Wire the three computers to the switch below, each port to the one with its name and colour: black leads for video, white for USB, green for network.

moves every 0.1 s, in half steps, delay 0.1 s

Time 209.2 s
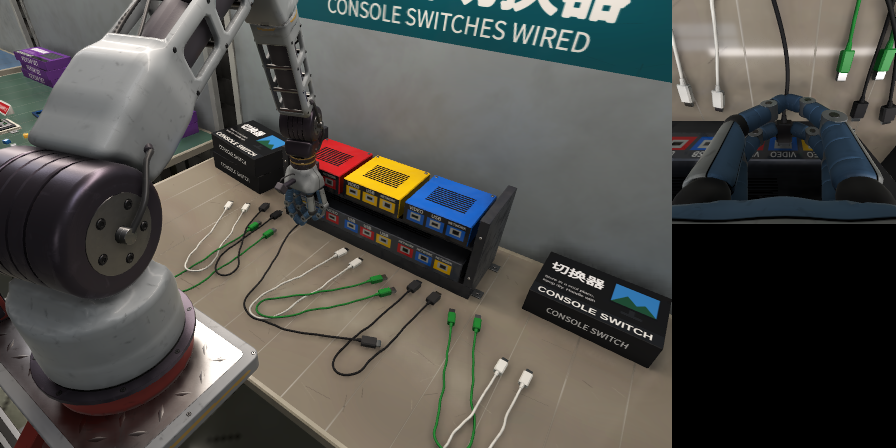C536 R482650468502600501419501559000t518498646i518507647m482514646r482485646e465506423

hold
hold
hold
R504496505
R504494508
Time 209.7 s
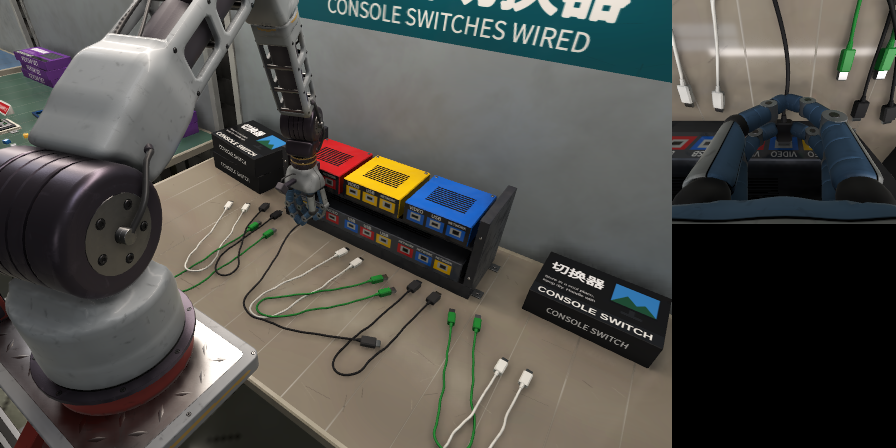C536 R483650468502600500419501559000t518498646i518507647m482514646r482485646e465507423

R506494509
R508496510
R507498512
R507498512
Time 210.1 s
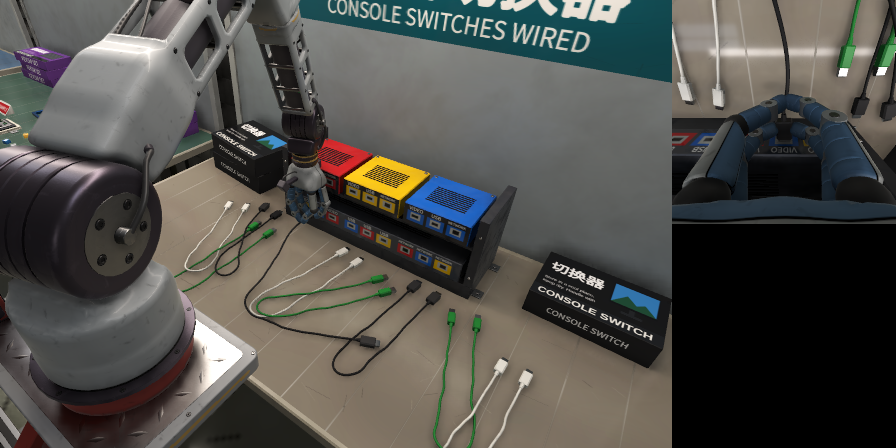C536 R484650469501600500419501559000t518498646i518507647m482514646r482485646e466507423

R508496513
R510496514
hold
hold
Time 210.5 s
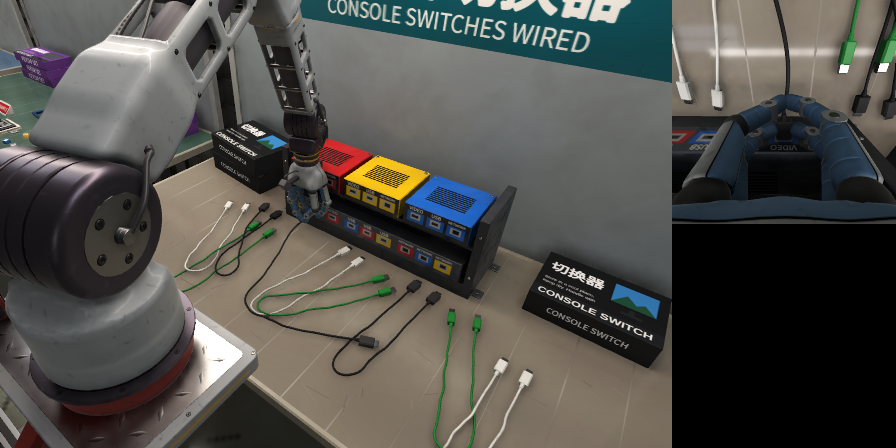C536 R484650470501600499419501559000t519498646i518507647m482514646r482485646e466508423

hold
R502496504t500534472i500451455m500452462r500549462
R500496500t500515488i500471479m500470483r500531483
R500496500t500489499i500503497m500497498r500504498
R500496500t500480501i500516500m500508501r500492501
R500496500501500498500t499479501i500520501m500509500r500492500
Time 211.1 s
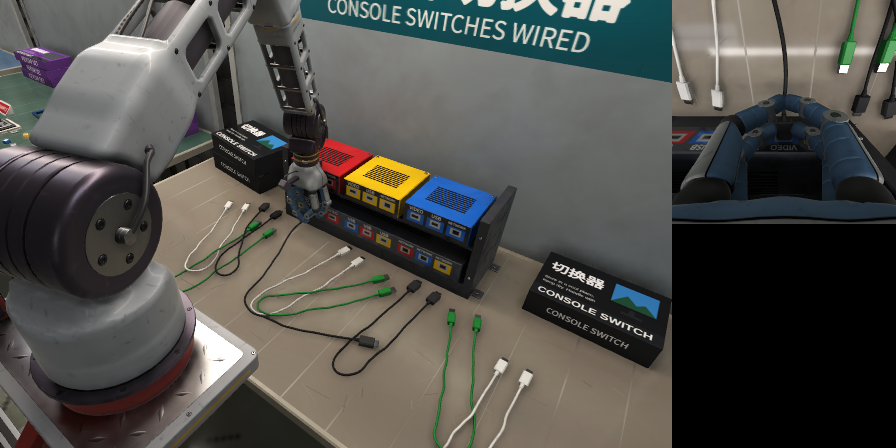C536 R484650470502600500419501559000t519495645i518506645m482516646r482484646e466507423

Rt500487501i500515502m500508500r500492500
Rt500497500i500505500m500503500r500497500
hold
Rr500501500
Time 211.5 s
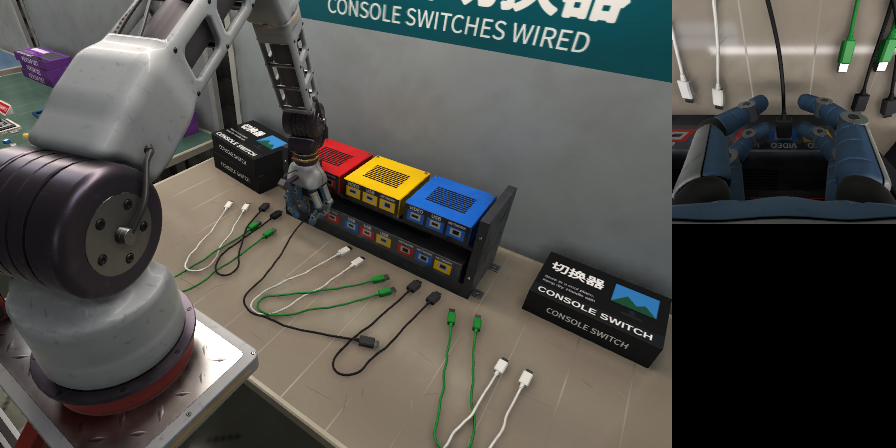C536 R484649470502600501419501559032t518476646i518523646m482524646r482476646e466507423

Rm500499500
R499498497
R492486490
R485470478500502500500
R481456459500506500500
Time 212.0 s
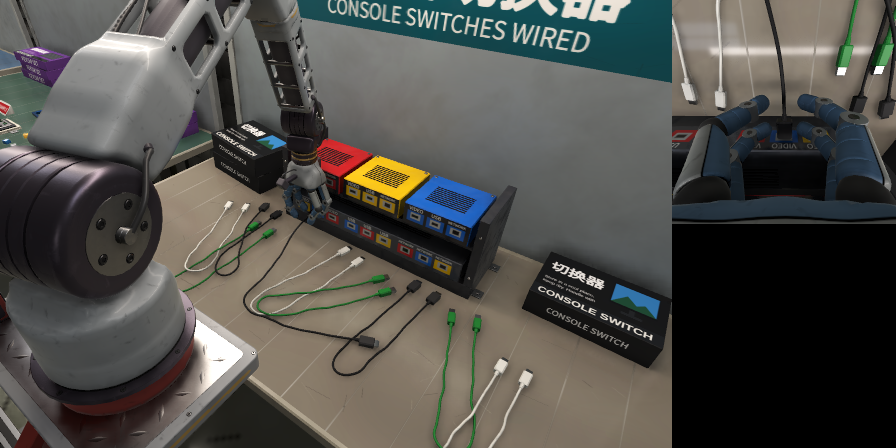C536 R483647468502600501419501559030t519477646i518523646m482523646r482477646e465505422

R483454439500510500500
R501472426500520500500
R521496421499532502500
R532508418499536502500
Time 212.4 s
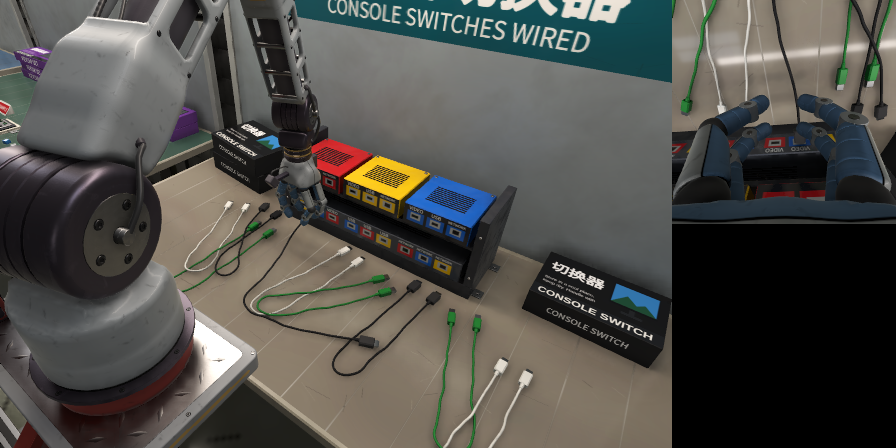C536 R482640455502600501427501568030t519477646i518523646m482523646r482477646e464494415

R532508418499536502500
R532510418500536500500
R532508418500536500500
R532508418499536502500
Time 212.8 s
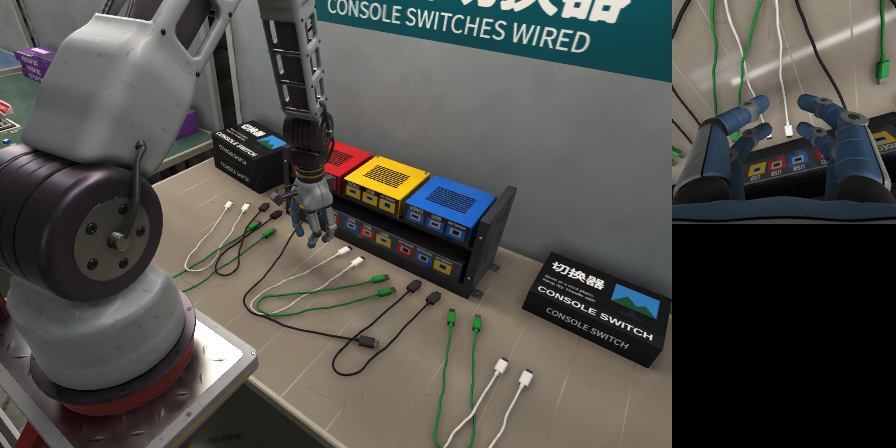C536 R489642437502600500448501586030t519477646i518523646m482523646r482477646e472491409

R532510418499536502500
R531510420500534500500
R531508420500534500500
R532508418500536500500
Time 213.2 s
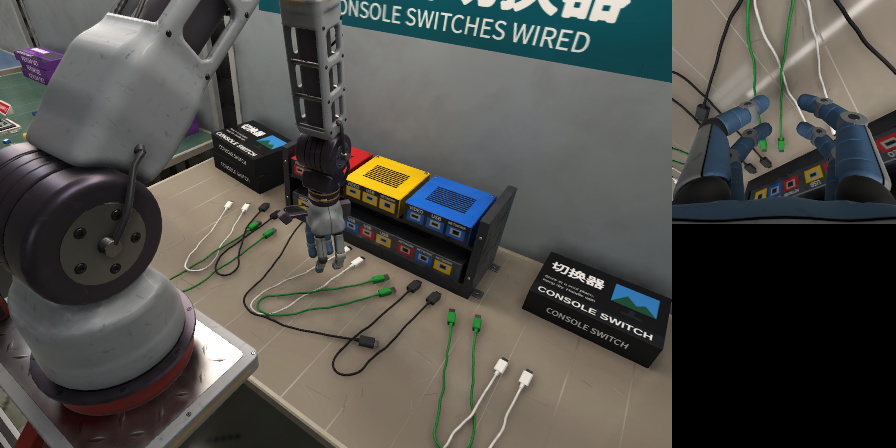C536 R495644421501600500470500595030t519477646i518523646m482523646r482477646e481489402

R532508418500536500500
R534508419499536502500
R533508421499536502500
R531508424500534500500
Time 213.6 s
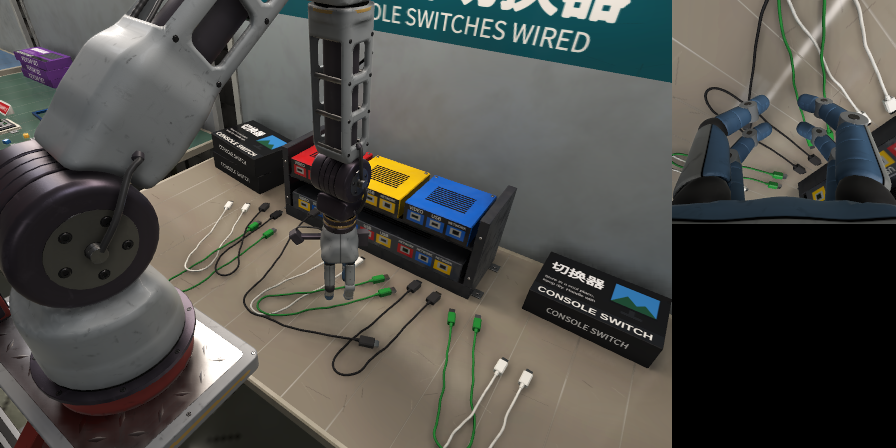C536 R502646401500600500500500600030t519477646i518523646m482523646r482477646e492489394

R527506429500530500500
R523504446500524500500
R514504464500516500500
R507502483
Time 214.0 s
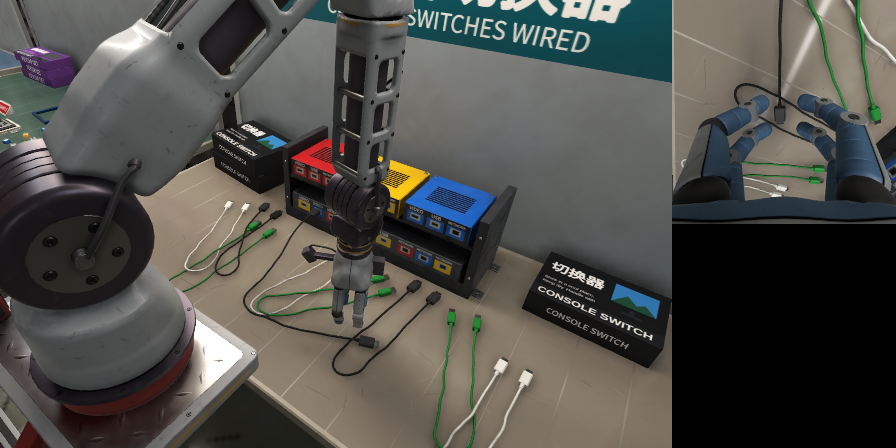C536 R507647388500600500520500598030t519477646i518523646m482523646r482477646e501490384

hold
hold
hold
R500500500
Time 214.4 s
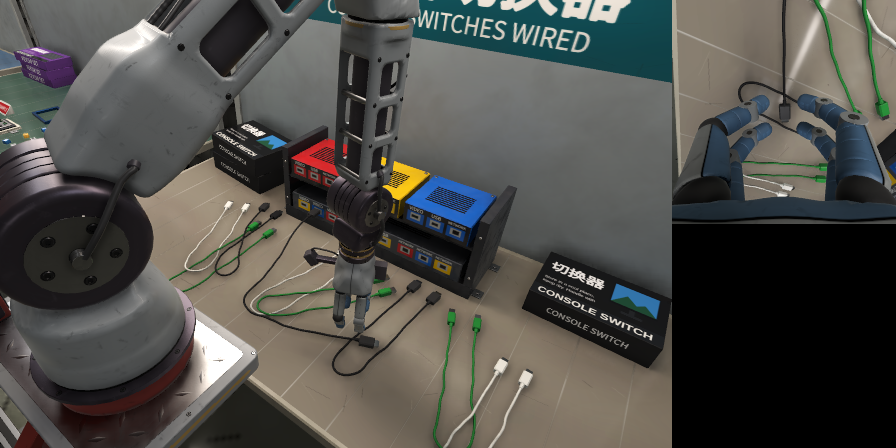C536 R508647386500600500523500597030t519477646i518523646m482523646r482477646e503490382

hold
hold
R503512499500498500500m500501500
R504526501500496500500
R506538499500492500500
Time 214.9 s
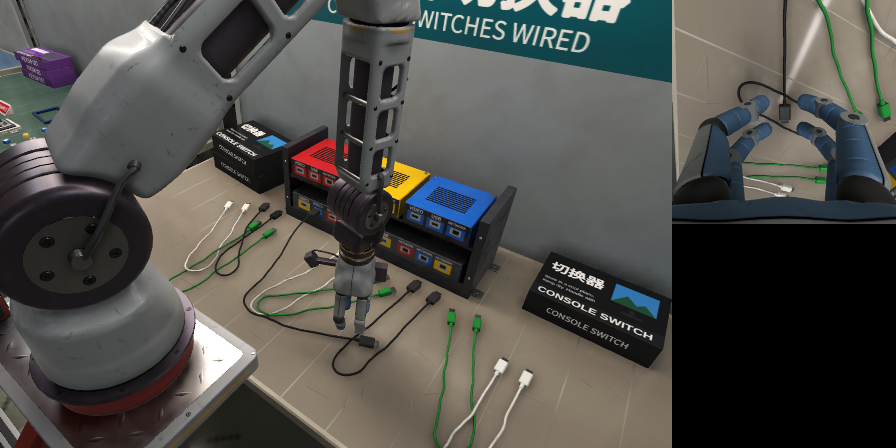C536 R508649386500600500521500598030t519477646i518523646m482523646r482477646e503491383

R507544497500490500500
R506540499500492500500
R504528501500494500500
R501512498
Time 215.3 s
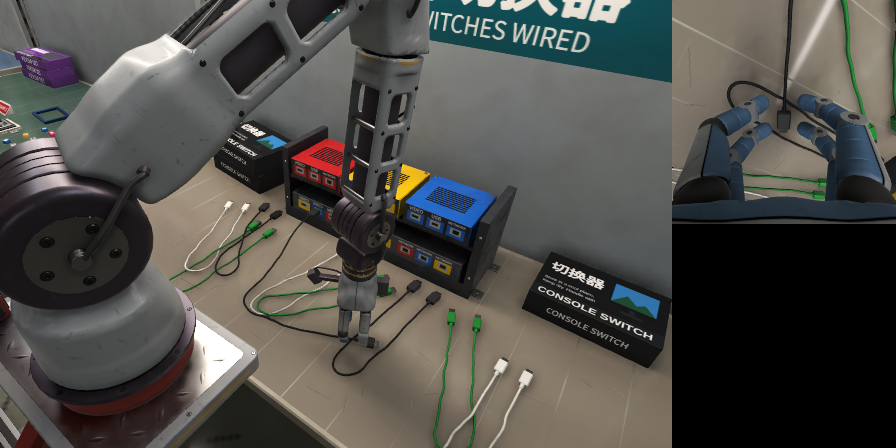C536 R510658386500600500515500599030t519477646i518523646m482524646r482477646e509500385

R501504498
hold
hold
hold
R501500503500506500500
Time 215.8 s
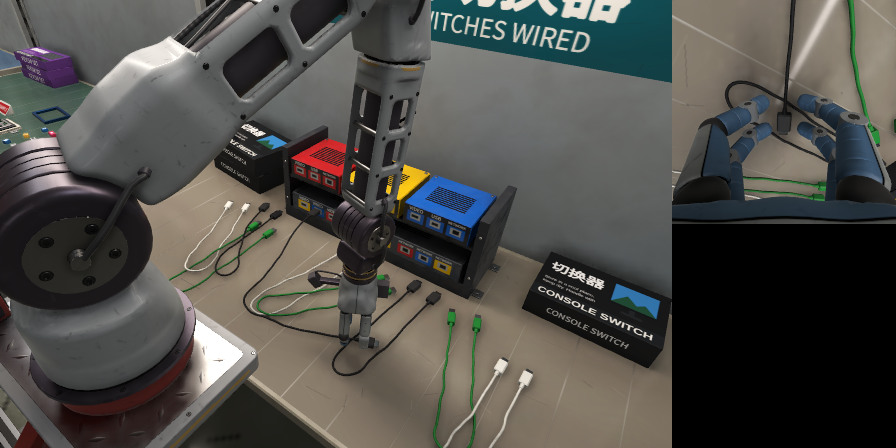C536 R510659385500600500515500599030t519477646i518523646m482524646r482477646e510502386

R501502503500514500500t500507498i500490497m500489497r500511497
R501502503500522500500t500501500i500500501m500499500r500501500
R501504503500528500500t500505499i500493498m500493498r500507498
R502506504500532500500t500498501i500504501m500503501r500496501
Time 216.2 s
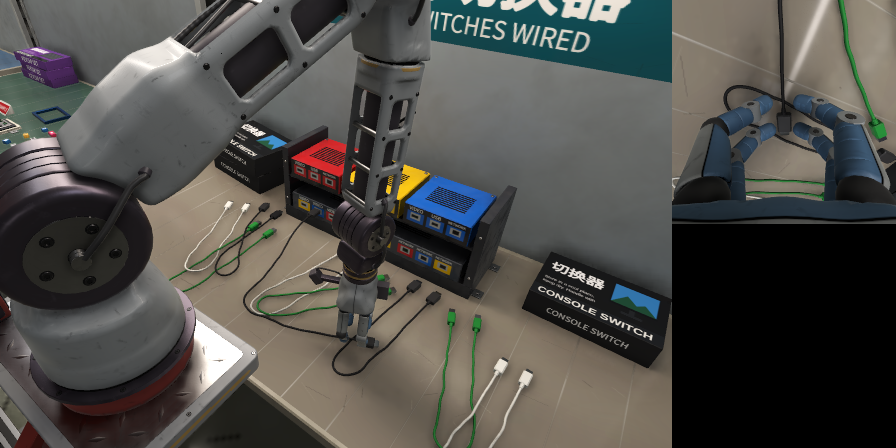C536 R510659386500600500527500596024t519480646i518519646m482519645r482481645e510502386

R502506504500532500500t500498501i500503501m500503501
R501510503500524500500
R501514503500516500500m500502501r500498501
R501520503500508500500
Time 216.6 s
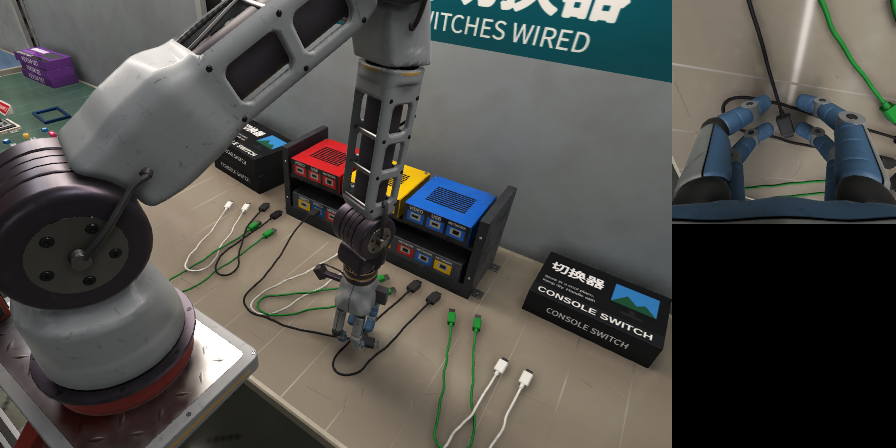C536 R510661387500600500546500589027t519478646i518522646m482521646r482479646e510503387

R500522500
R500516500
hold
hold
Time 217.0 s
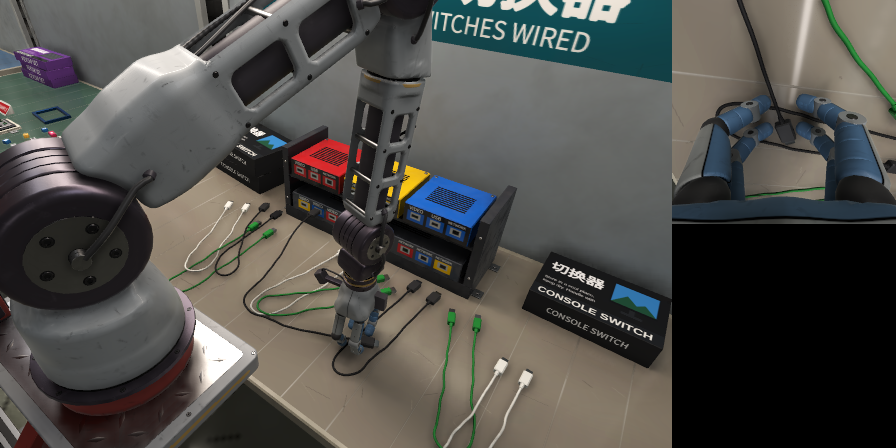C536 R510664387500600500548500588027t519478646i518522646m482522646r482478646e512507388

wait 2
Rm500484497r500516497
Rm500482496r500517496
hold
Rr500512497
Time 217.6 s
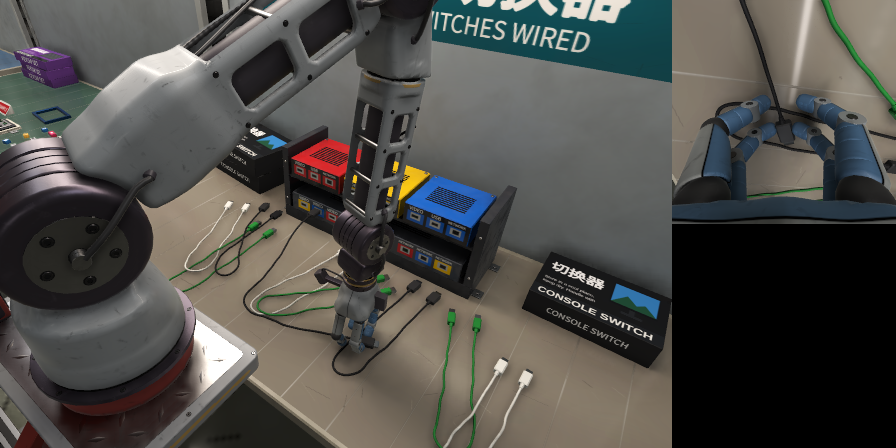C536 R510664387500600500548500588027t519478646i518522646m482517646r482483646e512507388

hold
hold
hold
hold
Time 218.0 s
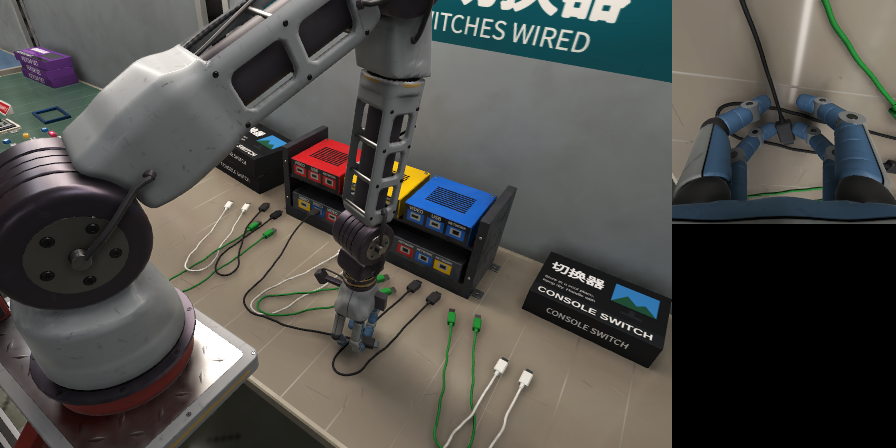C536 R510664387500600500548500588028t519478647i518522646m482517647r482484647e512507388

hold
R500484500500498500500
R500460500500494500500
R497430505500486500500
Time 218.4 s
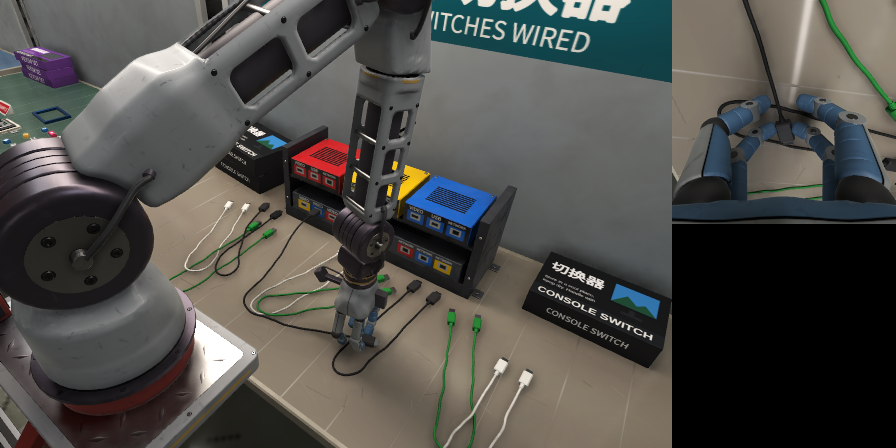C536 R510662387500600500547500588028t519478647i518522647m482516647r482483647e511506388

R491414511500480500500
R478420526500474500500
R467442543500466500500
R458466556500464500500
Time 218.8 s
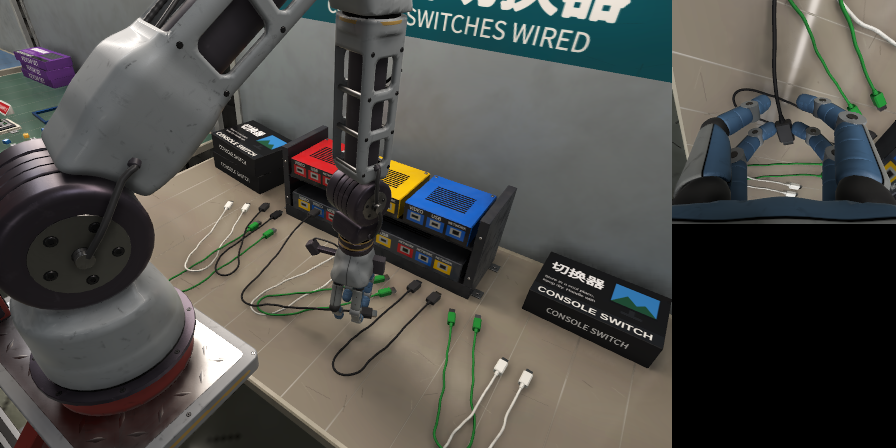C536 R508647390500600500535500594028t519478647i518522647m482516647r482483647e501490385

R452484562499464502500
R450496565499464502500
R450498565500464500500
R450500565500464500500
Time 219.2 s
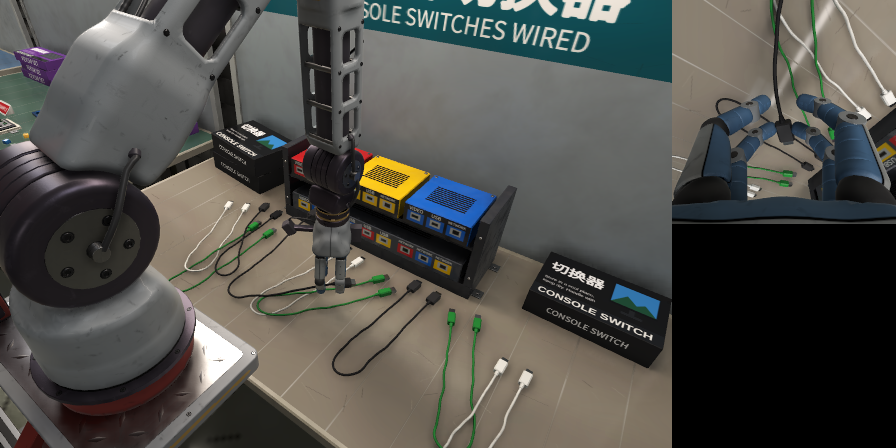C536 R497642404500600500504500600028t519478647i518522647m482516647r482483647e488486393

R450500565500464500500
R450500565502464501500
R450500565502464501500
R450502565500464500500
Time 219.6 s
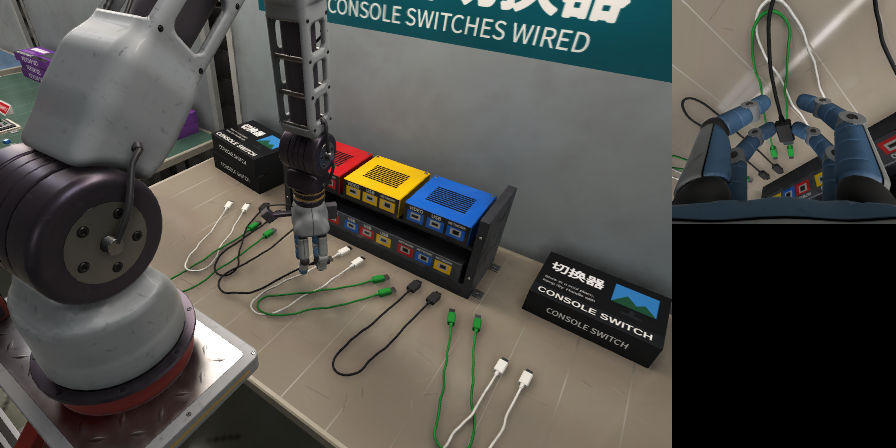C536 R486642419500600500477500597028t519478647i518522647m482516647r482483647e477486402

R460506565500466500500
R488528552500472500500
R520552539502480501500
R542562523502488501500
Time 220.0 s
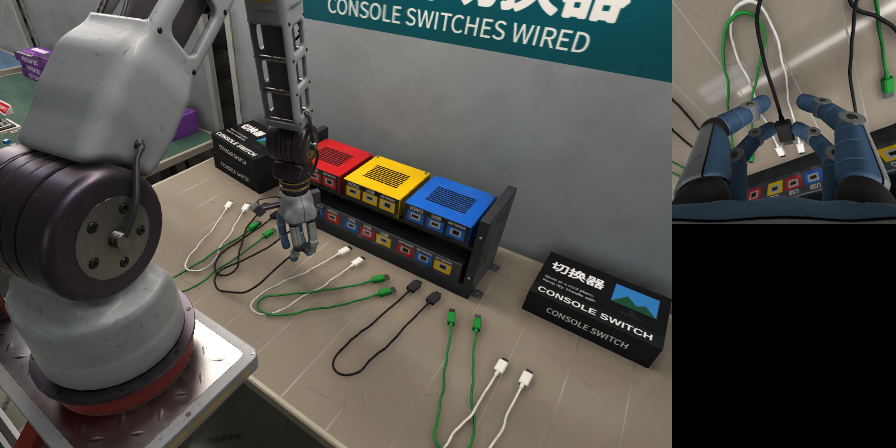C536 R481646431500600500455500589028t519478647i518522647m482516647r482483647e469490410

R555562507
R551558502
R540550500
R522538500
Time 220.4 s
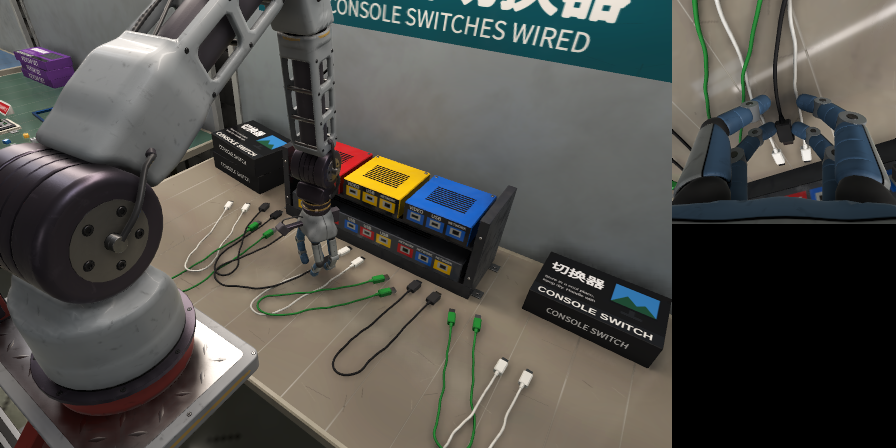C536 R491659434500600500451500587028t519478647i518522647m482516647r482483647e479503415

R507526500
R500512500
hold
hold
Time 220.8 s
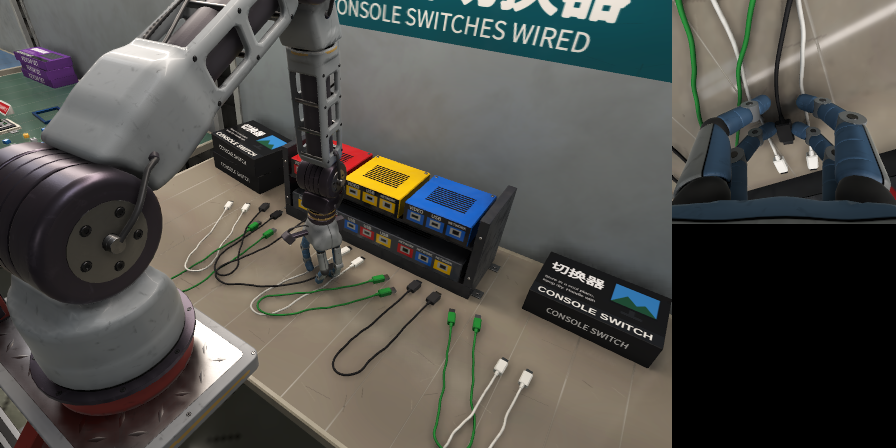C536 R493664434500600500452500587028t519478647i518522646m482516647r482483647e482509416

Rm500505500r500495500
Rm500514499r500487500
Rr500486499
Rr500491499
Rm500500501r500500499
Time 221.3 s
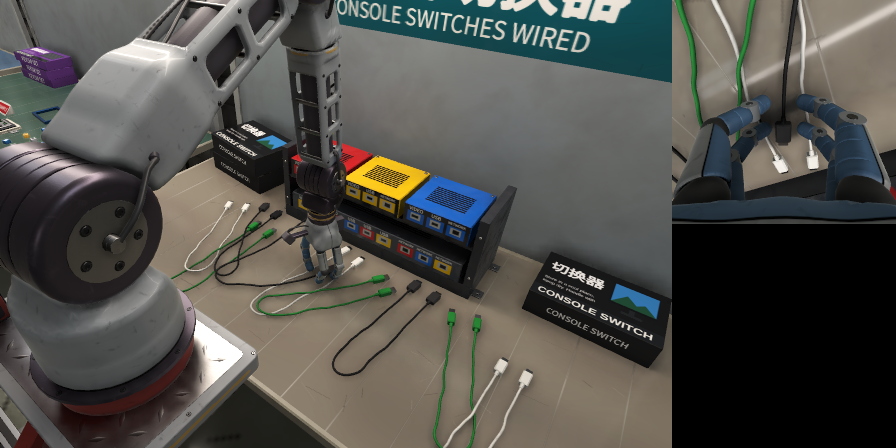C536 R493664434500600500452499588028t519478647i518522646m482526646r482474647e482509416

Rm500497501r500504500
Rm500496500
Rm500497500r500503500
hold
